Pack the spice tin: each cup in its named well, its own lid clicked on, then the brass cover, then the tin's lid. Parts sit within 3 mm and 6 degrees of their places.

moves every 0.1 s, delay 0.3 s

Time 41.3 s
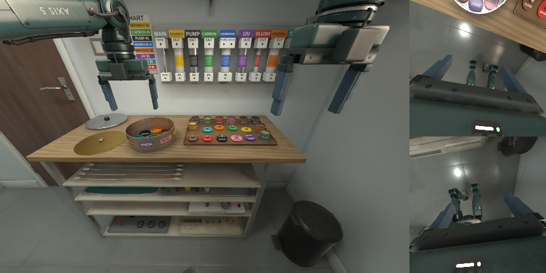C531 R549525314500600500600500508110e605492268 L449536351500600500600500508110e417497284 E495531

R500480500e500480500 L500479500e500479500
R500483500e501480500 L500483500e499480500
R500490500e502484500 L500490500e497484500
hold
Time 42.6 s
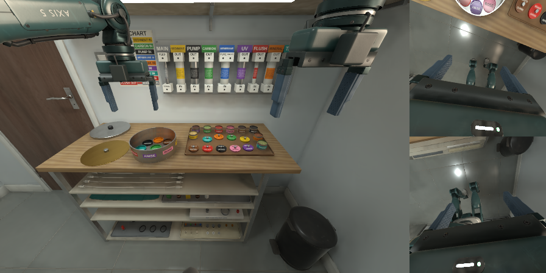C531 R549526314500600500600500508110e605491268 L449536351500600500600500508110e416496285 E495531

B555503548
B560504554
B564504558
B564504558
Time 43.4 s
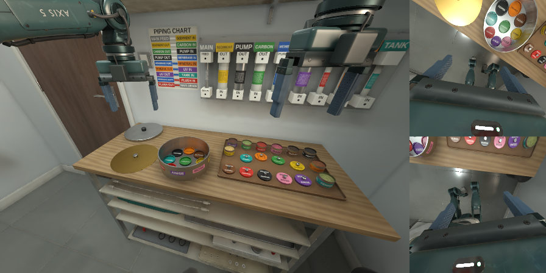C531 R549526314500600500600500508110e605491268 L449537351500600500600500508110e416496284 E495531

B533502530
B521501520
B509500508
hold
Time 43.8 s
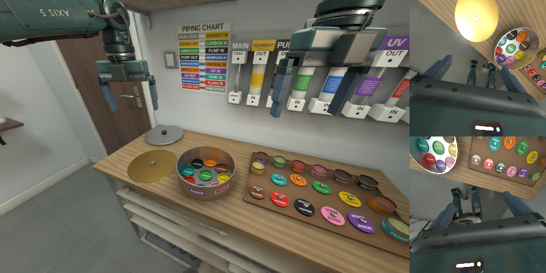C531 R549526314500600500600500508110e605491268 L449537351500600500600500508110e417496284 E495531

hold
hold
hold
hold
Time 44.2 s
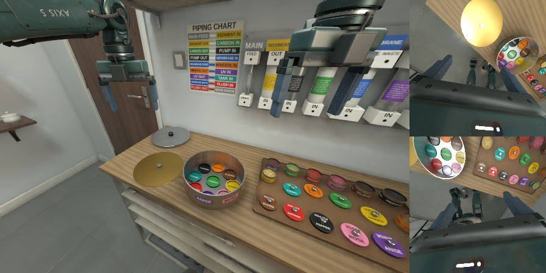C531 R549526314500600500600500508110e605491268 L449536351500600500600500508110e417496284 E495531

hold
E493504
E472518
E444535
E425548
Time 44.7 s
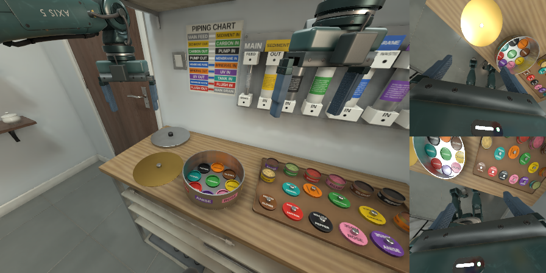C531 R549526314500600500600500508110e605491268 L449536351500600500600500508110e416496284 E495531

E426547
E447533
hold
hold
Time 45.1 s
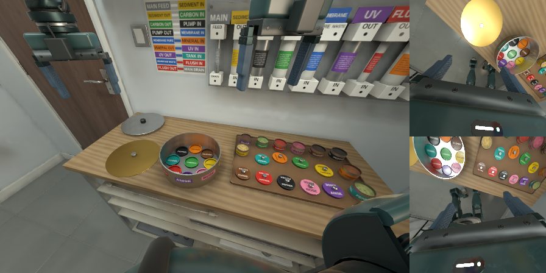C539 R528523324500600500595500531110e593488292 L422533337500600500595500530110e406493265 E482539

hold
hold
hold
hold
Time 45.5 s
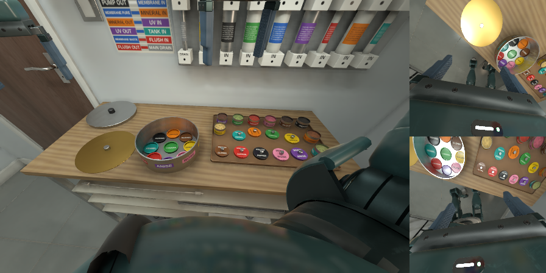C544 R515521328500600500590500544110e584486305 L408532326500600500590500543110e402492252 E474544

hold
R501501501
R502503504499500501500
R504506507499501502500e506510507
R507509512498502504500e510517510
R511512516498502505500e514522511
R515516519498503506500e517528512
R519520522497504506500e520533512
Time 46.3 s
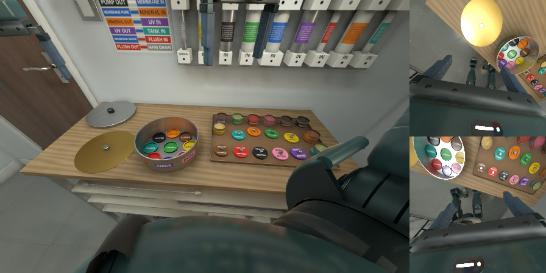C544 R516522329499600499590502543110e585488307 L408532326500600500590500544110e402492252 E474544

R523524524497506507500e523538509
R528529525497509507500e526542505
R534533525497511506500e527545500
R540537524498513505500e529547493
